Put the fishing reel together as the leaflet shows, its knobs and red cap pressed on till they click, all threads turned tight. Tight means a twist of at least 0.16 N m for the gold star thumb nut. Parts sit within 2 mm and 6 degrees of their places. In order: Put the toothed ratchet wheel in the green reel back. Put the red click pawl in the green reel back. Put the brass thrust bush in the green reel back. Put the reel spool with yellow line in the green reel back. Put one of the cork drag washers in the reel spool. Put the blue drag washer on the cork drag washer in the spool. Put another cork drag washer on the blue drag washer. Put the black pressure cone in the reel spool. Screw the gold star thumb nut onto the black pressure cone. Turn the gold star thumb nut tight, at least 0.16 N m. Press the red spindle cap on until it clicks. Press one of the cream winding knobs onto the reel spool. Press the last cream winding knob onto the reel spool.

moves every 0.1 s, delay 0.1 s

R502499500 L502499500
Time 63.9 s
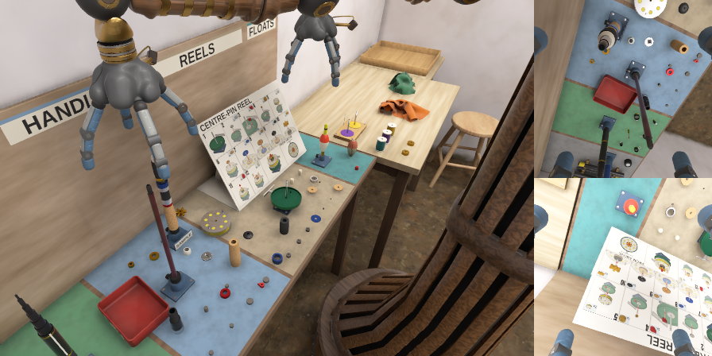C539 R535604518500600500418500443195t500390679i609500679m500609679r391500679e640540512 L435596396500600500582500557195t500610679i610500679m500390679r390500679e526532447

L502494500
L502487500
L501478499
L501470499
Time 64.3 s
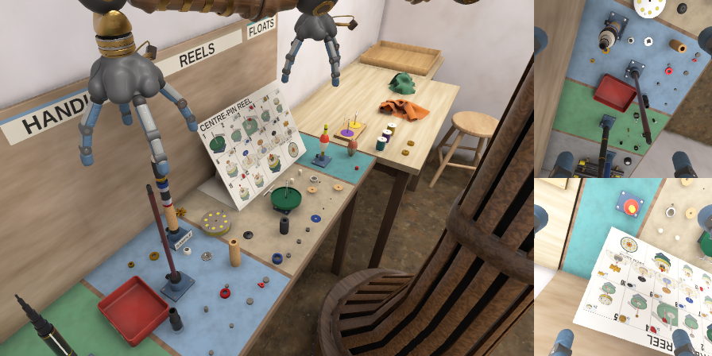C539 R535604518500600500418500443195t500390679i609500679m500609679r391500679e640540513 L435592396500600500582500557195t500610679i610500679m500390679r390500679e525532447

L501470500e491487511
L502477500e489480517
L502486500e491483514
Le496492507
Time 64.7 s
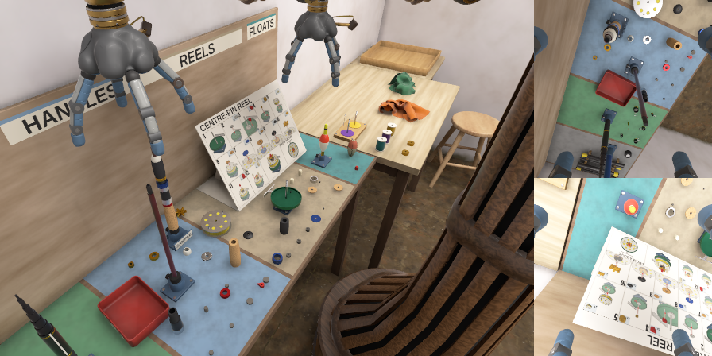C539 R535604518500600500418500443195t500390679i609500679m500609679r391500679e640540513 L435581396500600500582500557195t500610679i610500679m500390679r390500679e522527452

L502498499
hold
hold
hold
hold
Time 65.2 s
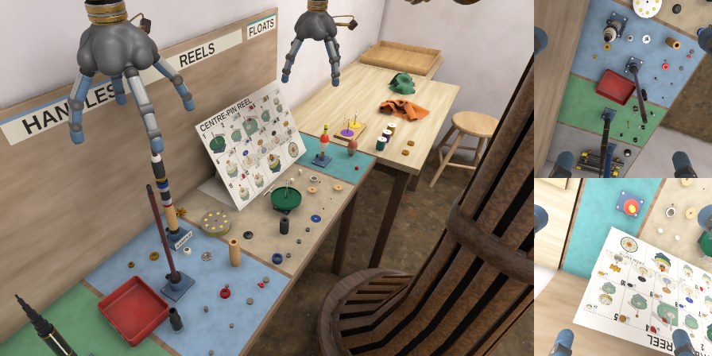C539 R535604518500600500418500443195t500390679i609500679m500609679r391500679e640540513 L435581396500600500582500557195t500610679i610500679m500390679r390500679e521525453

L503499500
hold
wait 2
B498500497
B493500490
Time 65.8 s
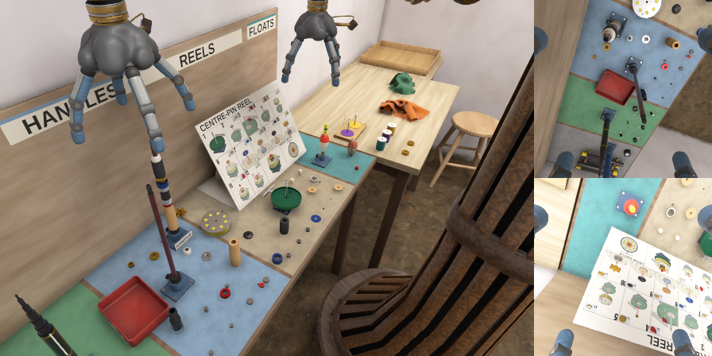C539 R535604518500600500418500443195t500390679i609500679m500609679r391500679e640540513 L435581396500600500582500557195t500610679i610500679m500390679r390500679e521525453

R502499499 B487500480
B480500469
B474500460
L504497498 B468500452
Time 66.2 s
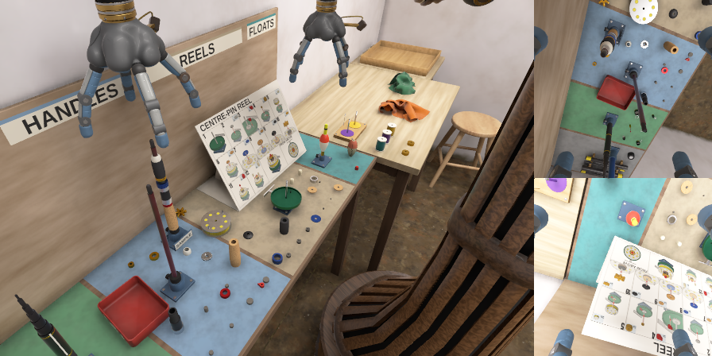C539 R545604518501600500415500447195t500390679i609500679m500609679r391500679e649540507 L438581403500600500585500553195t500610679i610500679m500390679r390500679e527525455

B463501444
B459502436
B456502430
B453502426
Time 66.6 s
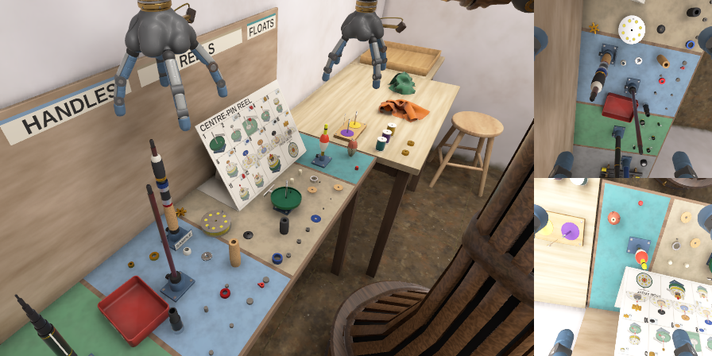C539 R575604516500600500407500462195t500390679i609500679m500609679r391500679e675540487 L450580419500600500593500538195t500610679i610500679m500390679r390500679e546525456

B450502423
B449503421
B448503420
B449502421
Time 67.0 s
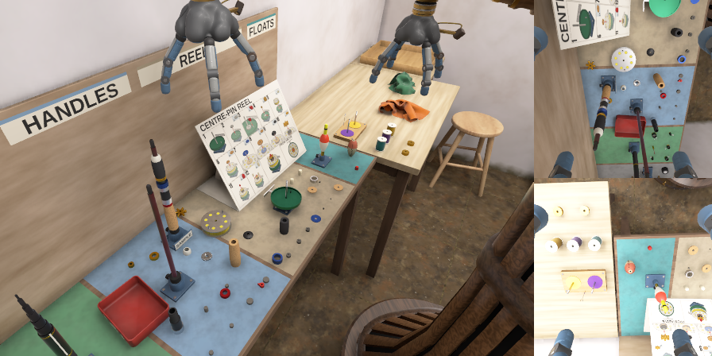C539 R614604505500600500401500485195t500390679i609500679m500609679r391500679e705540454 L470580440500600500599500515195t500610679i610500679m500390679r390500679e572525454

B451502423
B453502427
B456502431
B460501437
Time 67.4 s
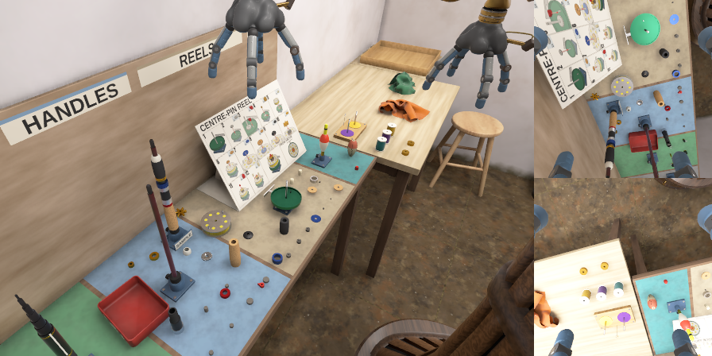C539 R650603484500600500400500508195t500390679i609500679m500609679r391500679e726540414 L495580455500600500600500492195t500610679i610500679m500390679r390500679e597525445

B464501444
B469501453
B475501461
B481500470
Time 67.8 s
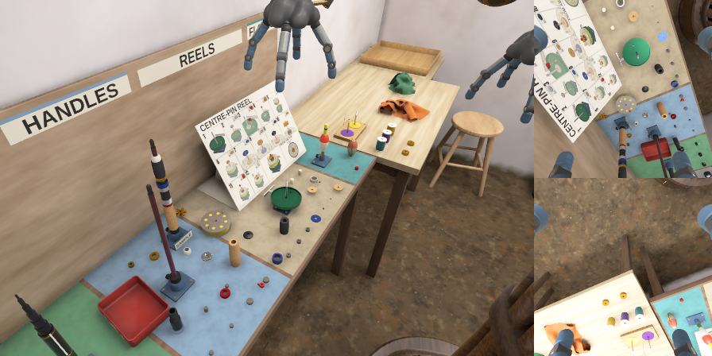C539 R672603465500600500403500525195t500390679i609500679m500609679r391500679e735540382 L515580462500600500597500475195t500610679i610500679m500390679r390500679e614525434

B487500480
B494500491
hold
hold
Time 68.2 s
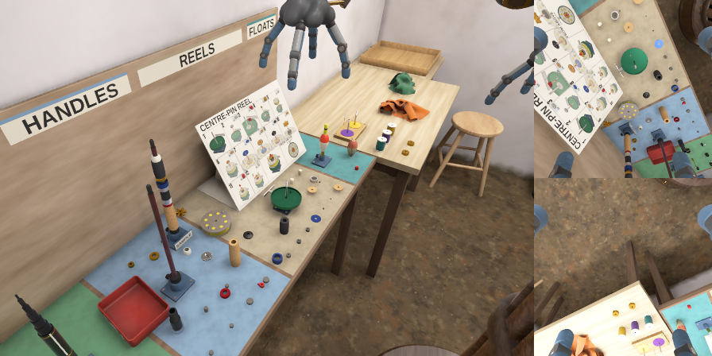C539 R680603456500600500405500532195t500390679i609500679m500609679r391500679e737540370 L522580464500600500595500468195t500610679i610500679m500390679r390500679e619525430

R500500499 L500500499
R500503497e500504501 L500502497e500504500
R500508496e500510501 L500508496e501510500
R501514497e500516502 L501514497e501516500
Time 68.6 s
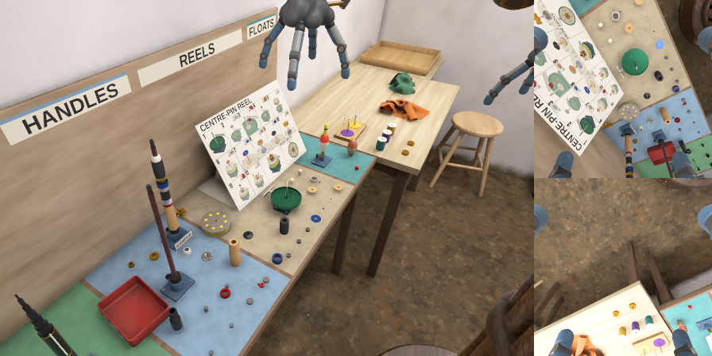C539 R679605457500600500405500532195t500390679i609500679m500609679r391500679e737541370 L522581465500600500595500468195t500610679i610500679m500390679r390500679e619525430

R501520499e500519502 L501520499e501520500
R501526499e499521502 L501525499e501522499
R501527499e499521501 L501526499e501522499
R501523499e500520501 L501522499e501521499
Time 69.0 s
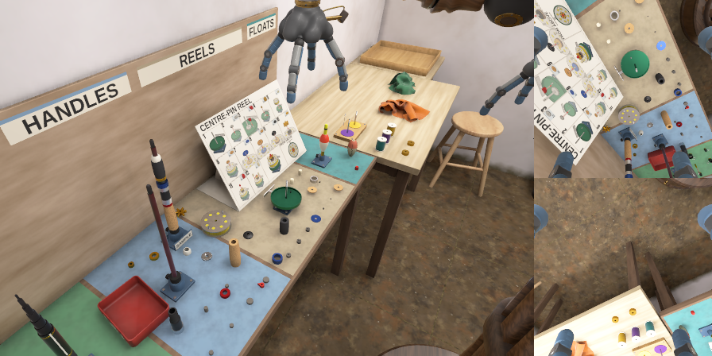C539 R679614456500600500405500532195t500390679i609500679m500609679r391500679e737549370 L522591464500600500595500468195t500610679i610500679m500390679r390500679e619534430

R500519498e500519502 L500519499e500520500
R500517498e500519502 L500517498e500519501
R500518498e500519502 L501518498e501520501
R501519499e500519502 L501518498e501520500
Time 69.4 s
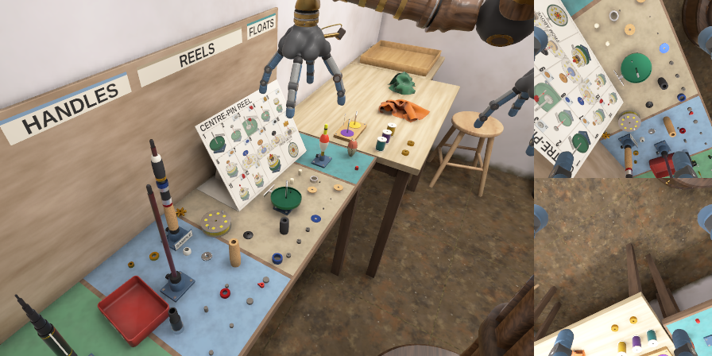C539 R679623457500600500405500532195t500390679i609500679m500609679r391500679e737558369 L522600464500600500595500468195t500610679i610500679m500390679r390500679e619543429

R501520499e500519502 L501519499e501520500
R501519499e501519502 L501519499e501520501
R501521499e500520502 L501521499e501521500
R501520498e500520502 L500520498e500521500
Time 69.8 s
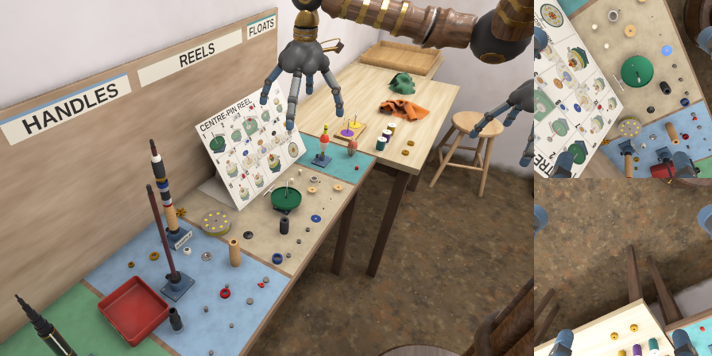C539 R679632457500600500405500532195t500390679i609500679m500609679r391500679e737567370 L522609464500600500595500468195t500610679i610500679m500390679r390500679e619552429

R500519498e500520502 L500518498e500520501
R500518499e500519502 L500518499e501520501
R500516499e501518503 L501516499e501519501
R501511499e502515503 L501511499e501515502
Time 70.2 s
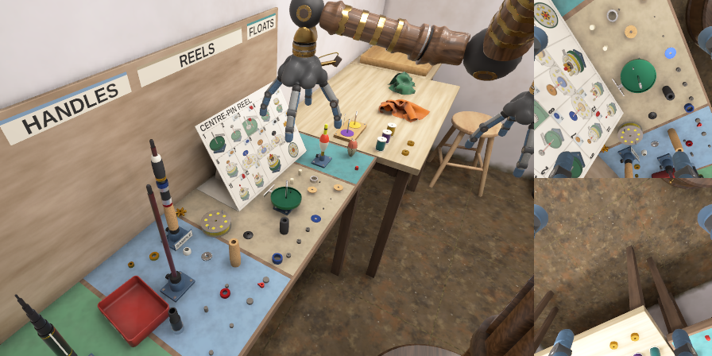C539 R679641457500600500405500532195t500390679i609500679m500609679r391500679e737576370 L522618464500600500595500468195t500610679i610500679m500390679r390500679e619561430

R501505498
hold
hold
hold
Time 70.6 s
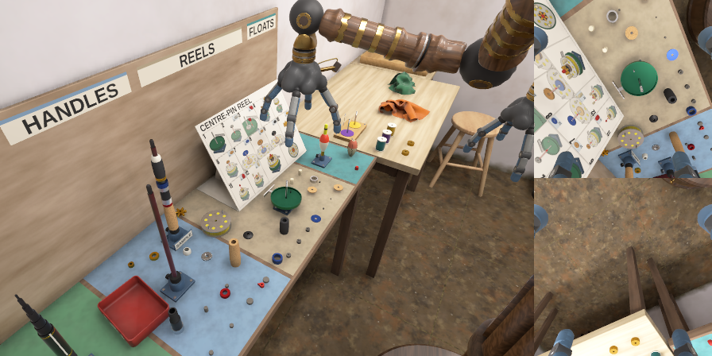C539 R679644457500600500405500532195t500390679i609500679m500609679r391500679e737581370 L522621465500600500595500468195t500610679i610500679m500390679r390500679e619565430

hold
hold
Li504500498r496500499
Li514500494r486500494
Li526500487r475500487
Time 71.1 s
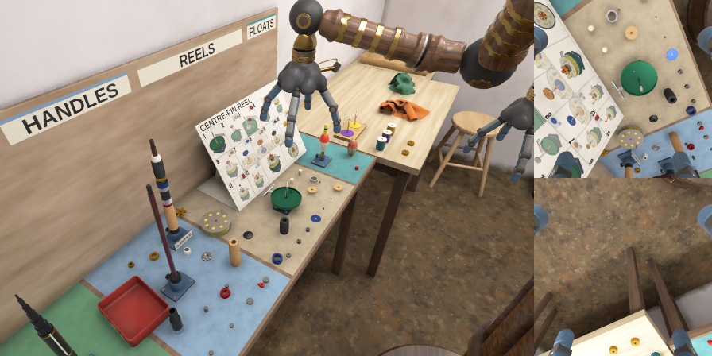C539 R679644456500600500405500532195t500390679i609500679m500609679r391500679e737581370 L522621464500600500595500468195t500610679i610500679m500390679r389500679e619565430

Li526500485r471500482
Li520500487
Li513500490r487500490
hold
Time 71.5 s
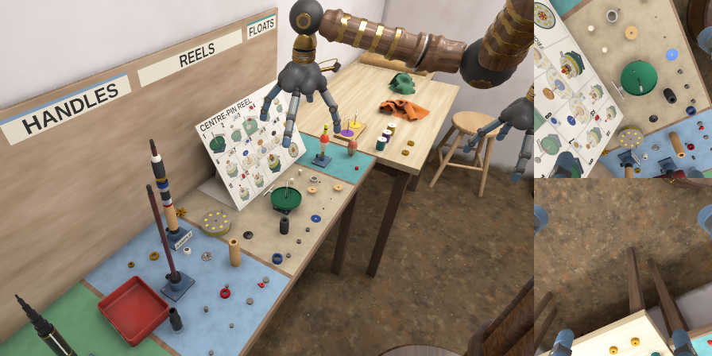C539 R679644456500600500405500532195t500390679i609500679m500609679r391500679e737581370 L522621464500600500595500468195t500610679i638500664m500390679r360500662e619565430

Li503500497
Lt500496500m500503500
Lt500490503m500513504
Lt500466508m500522506
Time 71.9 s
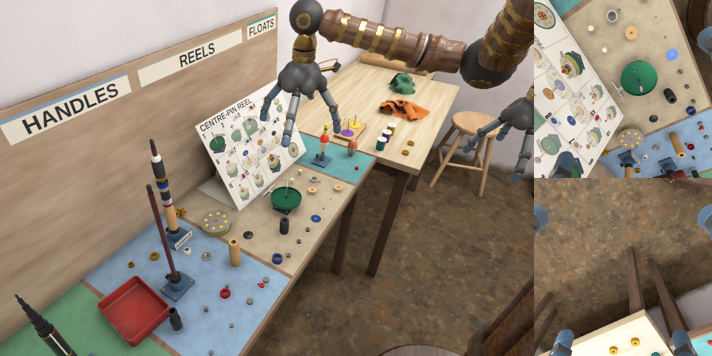C539 R679644456500600500405500532195t500390679i609500679m500609679r391500679e737581370 L522621464500600500595500468195t500609679i644500660m500391679r355500658e619565430

Lt500466507m500522505
Lt500465504m500522503
Lt500471500m500522502
Lt500477498m500522501
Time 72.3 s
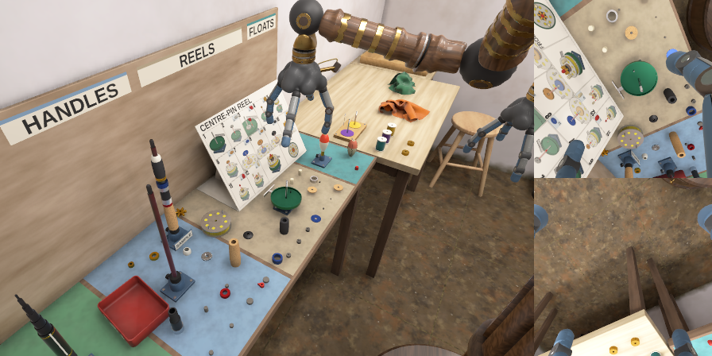C539 R679644456500600500405500532195t500390679i609500679m500609679r391500679e737581370 L522621464500600500595500468136t500571687i642500661m500415685r355500658e619565430

Lt500483497m500522500
Lt500487495m500522498
Lt500488494m500522497
Lm500517496
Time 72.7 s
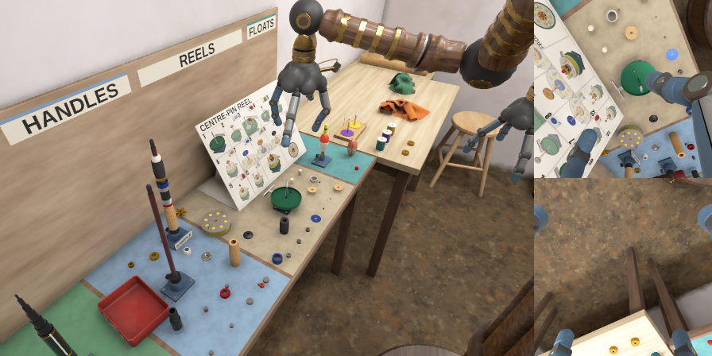C539 R679644456500600500405500532195t500390679i609500679m500609679r391500679e737581370 L522621464500600500595500468084t500545684i642500661m500442685r355500658e619565430

Lm500512496
Lm500508496
L500500498t500506498m500498495
L495502493500502500500t500502491m500501489
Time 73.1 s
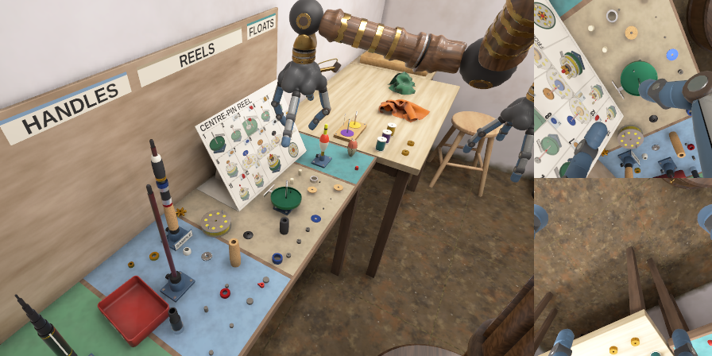C539 R679644456500600500405500532195t500390679i609500679m500609679r391500679e737581370 L522621464500600500595500468057t500537679i642500661m500460680r355500658e619565430

L488506485500504500500t500497487m500505484
L479513477500506500500t500492487m500508487
L473520471501508500500t500492494m500501500
L470523468501509499500t500493496i501500499m500510497r504500503
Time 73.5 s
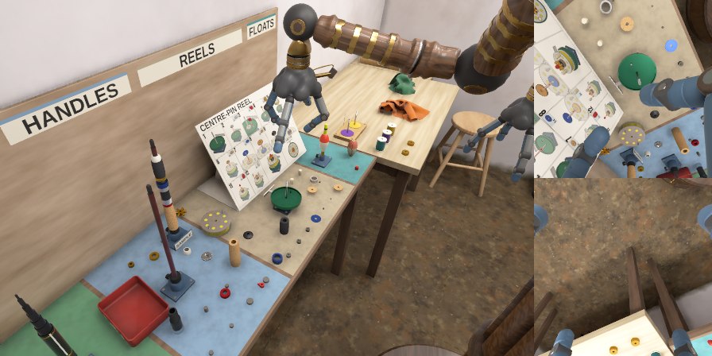C539 R679644456500600500405500532195t500390679i609500679m500609679r391500679e737581370 L519623460500600500593500464052t500537668i642500661m500465667r355500658e615569428

L469523467501509499500t500504502i504500497m500503498r499500500
L469523467501511500500t500503499m500501496e474517488
L470523468501514500500t500501499m500498499
L471521469501515500500t500497498
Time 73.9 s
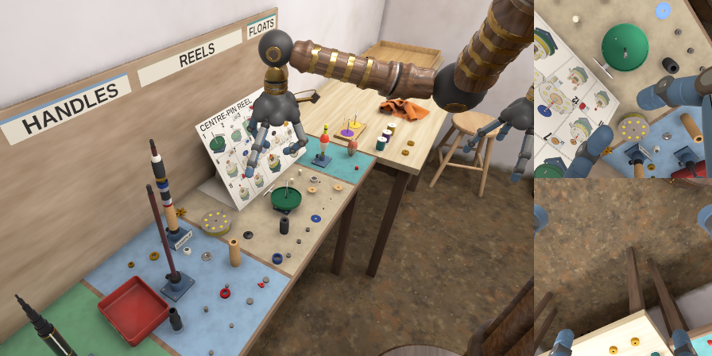C539 R679644456500600500405500532195t500390679i609500679m500609679r391500679e737581370 L503635445501600500586499449044t500534665i644500659m500470663r355500658e603577423

L472519470501516499500t500494497i497500502m500513493r503500503
L474518471501517499500t500503501i500500499m500500501r499500500
L475517472502517500500t500500501i501500499m500498501
L474518472502516500500t500501501e476511483
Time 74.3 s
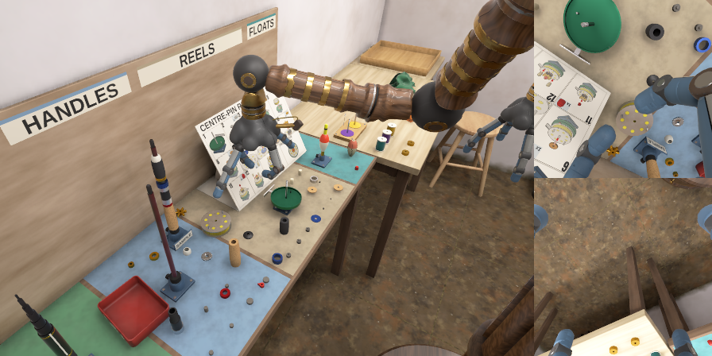C539 R679644456500600500405500532195t500390679i609500679m500609679r391500679e737581370 L491645433504600500571498430035t500530662i643500659m500476660r355500659e590585414

L472519470502516500500e474509484
L470520468501514500500e472508484
L469520466501511500500e472506486
L469520466501508501500e473503489
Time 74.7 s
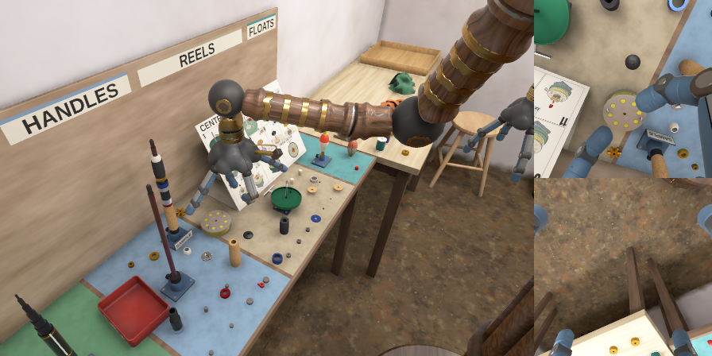C539 R679644456500600500405500532195t500390679i609500679m500609679r391500679e737581370 L480652421505600501554498416042t500531663i646500657m500470663r355500659e578589407

L469520466501506501500e473501490
L470521467501506501500e472499492
L471523468501505501500
L476529474501504501500
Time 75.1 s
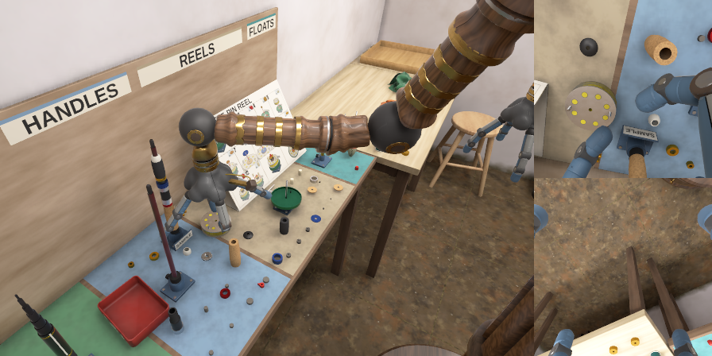C539 R679644456500600500405500532195t500390679i609500679m500609679r391500679e738581370 L465663405506600502541499409042t500531663i646500657m500470663r355500659e565590402

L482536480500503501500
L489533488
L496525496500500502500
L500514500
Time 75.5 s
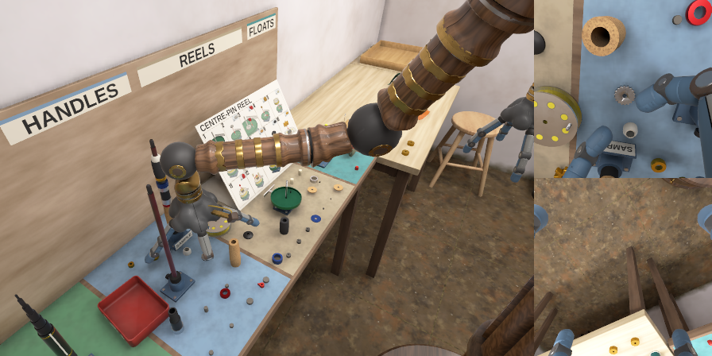C539 R679644456500600500405500532195t500390679i609500679m500609679r391500679e738581370 L457678396507600502537499407042t500531663i646500657m500470663r355500659e554589399

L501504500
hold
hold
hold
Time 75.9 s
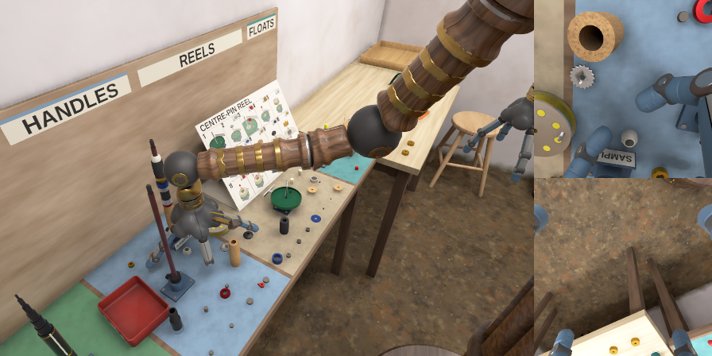C539 R679644456500600500405500532195t500390679i609500679m500609679r391500679e738581370 L457681396506600502537500407042t500531663i646500657m500470663r355500659e554589398

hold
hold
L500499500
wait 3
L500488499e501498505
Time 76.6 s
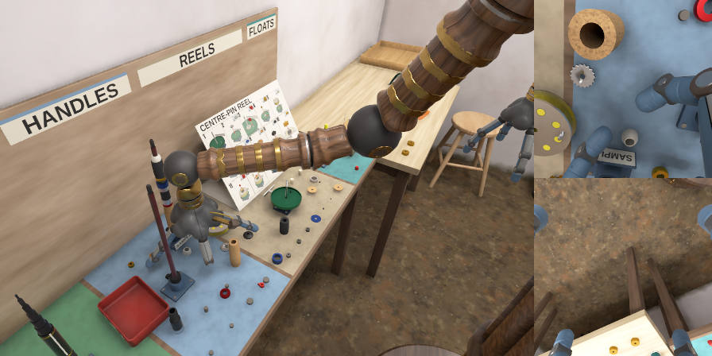C539 R679644456500600500405500532195t500390679i609500679m500609679r391500679e738581370 L457682397505600502537500407042t500531663i646500657m500470663r355500659e554589398

L501476500e504498507
L503465506500499500500e508498509
L507462514500497500500e510497512
L512474528500494500500
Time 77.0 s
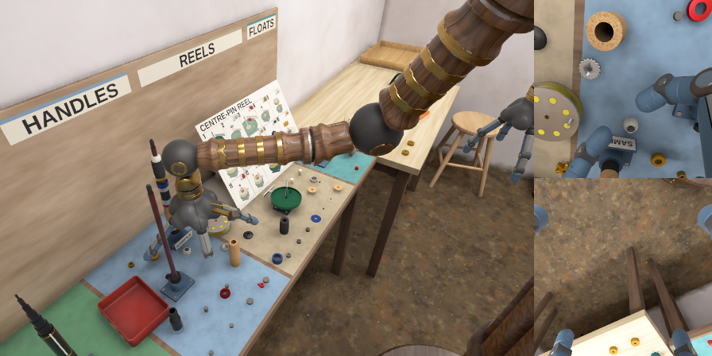C539 R679644456500600500405500532195t500390679i609500679m500609679r391500679e738581370 L457673398505600502538500407042t500531663i646500657m500470663r355500659e557589400

L518491538499490500500
L526502534499483500500
L532503521499476500500e532501510
L533499496499472501500e535503505
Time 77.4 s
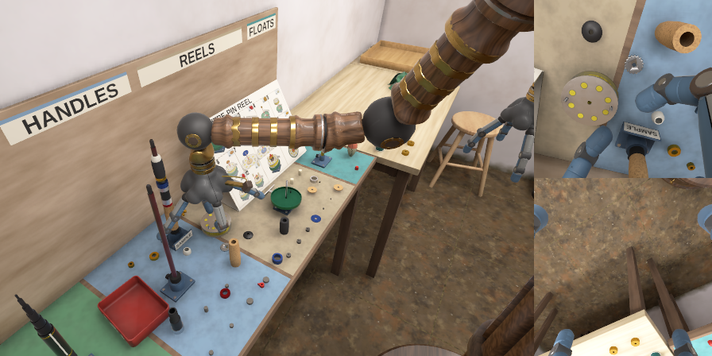C539 R679644456500600500405500532195t500390679i609500679m500609679r391500679e737581370 L464667412504600502552500415042t500531663i646500657m500470663r355500659e565588405

L527496477498469501500e530502503
L509501474499468501500e510496509
L491509483499470500500
L485522492499478500500
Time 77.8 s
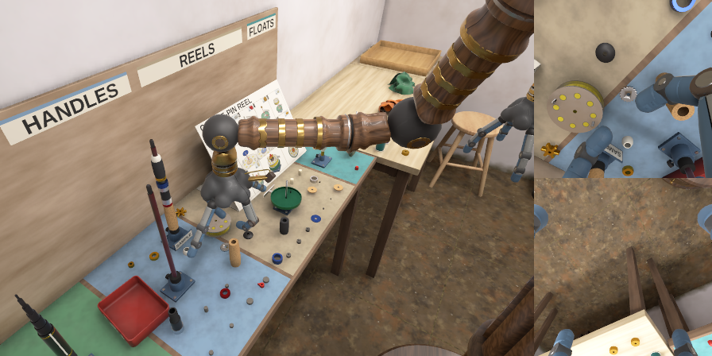C539 R680644456500600500405500532195t500390679i609500679m500609679r391500679e737581370 L474667407500600501585500447042t500531663i646500657m500470663r355500659e577589408

L487531497499487501500
L493529498500494501500
R502499499 L499521498
L502511498
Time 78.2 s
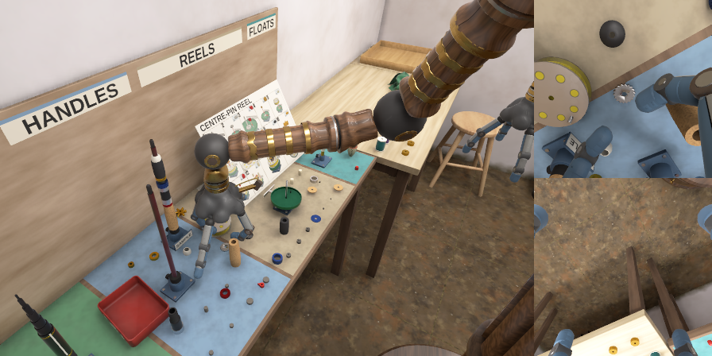C539 R679644457500600500405500532195t500390679i609500679m500609679r391500679e737581370 L469677405500600500595500468042t500531663i646500657m500470663r355500659e570587410

hold
hold
hold
L500504499500502500500
